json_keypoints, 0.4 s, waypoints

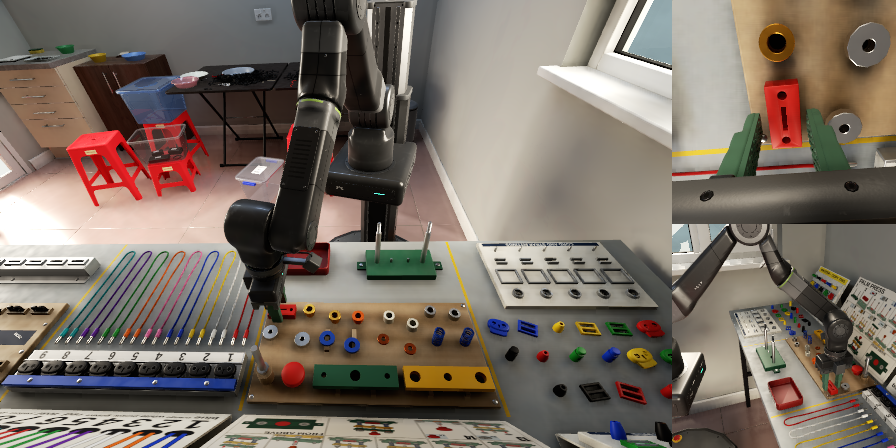R 635 -46 793, 0 0 -100, 96 30 0, 36. Base. Camera 929 207 1318, -71 -28 -64, -33 94 -5
{"arm": {"points": [634.9, -46.6, 913.3, 607.8, -54.5, 793.3, 661.4, -37.9, 793.2]}, "base": [0.0, 0.0, 0.000]}

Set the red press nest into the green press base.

{"arm": {"points": [635.3, -46.8, 910.5, 625.3, -49.4, 790.6, 644.5, -43.3, 790.5]}, "base": [0.1, 0.0, 0.000]}
